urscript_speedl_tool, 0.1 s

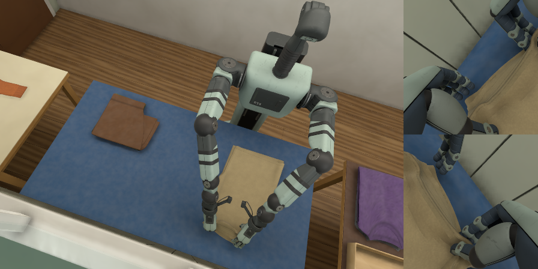R 136 1154 79, 13 99 -2, -7 -1 -100, 4, tips 15 22 104, 18 40 105, 4 38 106, -11 39 102. L 248 1139 41, -11 99 5, 52 1 85, 60, tips 13 -3 104, 17 -75 106, 3 -75 105, -10 -76 102. Base. Camera 1175, 7 91 42, 100 -7 0

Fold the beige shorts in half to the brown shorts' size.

speedl(in_tool([0.000, 0.000, 0.000, 0.00, 0.00, 0.00]), a=5) # right
rq_move(255) # right
set_thumb([0.000, 0.000, 0.000]) # right
set_index([0.000, 0.000, 0.000]) # right
set_middle([0.000, 0.000, 0.000]) # right
set_ring([0.000, 0.000, 0.000]) # right
speedl(in_tool([0.008, -0.010, -0.024, 0.00, 0.00, 0.00]), a=5) # left
rq_move(66) # left
set_thumb([0.000, 0.000, 0.000]) # left
set_index([0.000, 0.000, 0.000]) # left
set_middle([0.000, 0.000, 0.000]) # left
set_ring([0.000, 0.000, 0.000]) # left
set_base([0.000, 0.000, 0.00])
